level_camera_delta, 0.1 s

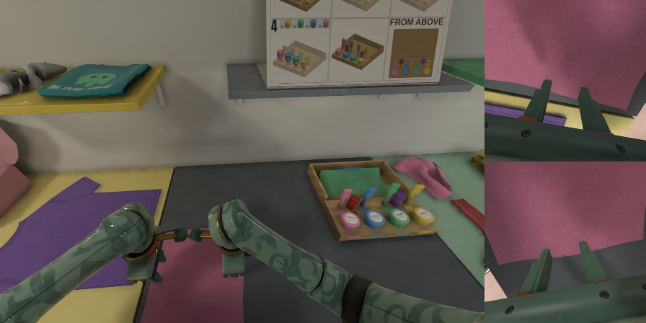R -22 552 204, 0 100 0, -8 0 100, 39. L -219 553 192, 0 100 -1, 8 -1 -100, 39. Base. Head -12 42. Camera 597, 0 67 74, 100 0 0

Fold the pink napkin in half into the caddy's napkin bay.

R500520496500500500500 L500518498500500500500 B500500500
